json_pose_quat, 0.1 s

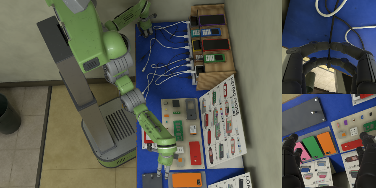R 98 -601 1007, 0 0 -100, 70 71 0, 126, tips 18 -74 147, 18 74 147, -18 74 147, -18 -74 147. L 429 248 832, 0 0 -100, 4 -100 0, 0, tips 18 8 131, 18 -6 131, -18 -10 130, -18 11 129. Base. Camera -124 -968 2527, 17 44 -88, 88 -47 -6
{"right": {"position": [0.098, -0.601, 1.007], "rotation": [0.001, 0.380, 0.925, -0.001], "gripper": 0.126, "thumb": [0.018, -0.074, 0.147], "index": [0.018, 0.074, 0.147], "middle": [-0.018, 0.074, 0.147], "ring": [-0.018, -0.074, 0.147]}, "left": {"position": [0.429, 0.248, 0.832], "rotation": [0.001, 1.000, 0.022, 0.001], "gripper": 0.000, "thumb": [0.018, 0.008, 0.131], "index": [0.018, -0.006, 0.131], "middle": [-0.018, -0.010, 0.130], "ring": [-0.018, 0.011, 0.129]}, "base": [0.000, 0.000, 0.000]}

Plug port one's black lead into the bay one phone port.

{"left": {"position": [0.427, 0.245, 0.832], "rotation": [0.001, 0.999, 0.033, 0.000], "thumb": [0.018, 0.000, 0.125], "index": [0.018, 0.007, 0.123], "middle": [-0.018, 0.001, 0.123], "ring": [-0.018, 0.000, 0.123]}}
